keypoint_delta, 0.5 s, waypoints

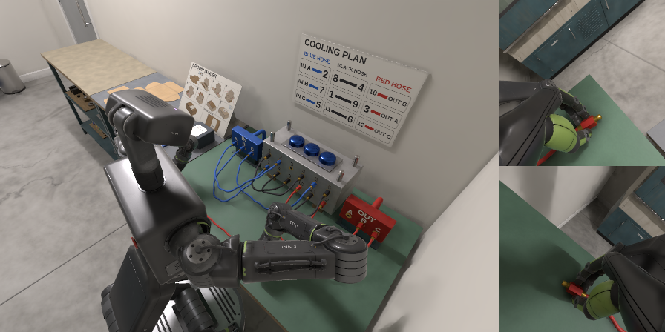R 81 907 417, 9 100 0, -61 6 -79, 10, tips 15 35 124, 24 61 125, 6 58 125, -10 41 57, -21 40 52. L -329 907 818, 0 100 9, 78 -5 62, 10, tips 15 -36 124, 24 -62 125, 6 -59 124, -10 -41 58, -22 -41 52. Base. Camera 922, 1 70 71, 100 -2 0

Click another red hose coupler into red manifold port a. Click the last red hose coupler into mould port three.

R502477503496500492508499507t504528488i498484495m499487494r499502498l500502498 L503476502492500493508500506t504473488i498516494m499511495r500500499l500499498 B500500500
